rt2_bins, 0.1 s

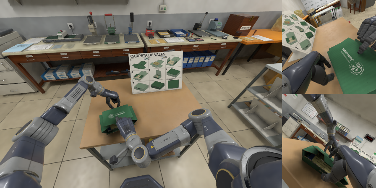R 428 65 43, 60 24 -76, 71 28 65, 40, tips 15 9 125, 15 84 125, 6 44 74, -10 40 66, -21 39 59. L 572 99 33, -25 -6 -97, -24 97 0, 10, tips 15 -29 124, 15 -64 125, 7 -44 74, -10 -40 66, -22 -39 60. Base. Camera 115 -11 585, 70 -10 -70, -14 -99 0

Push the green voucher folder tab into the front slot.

0 129 128 129 129 128 128 152 128 128 128 128 128 128 128 128 128 128 128 128 128 128 128 125 127 128 128 128 128 229 128 128 128 128 128 128 128 128 128 128 128 128 128 128 128 128 128 128
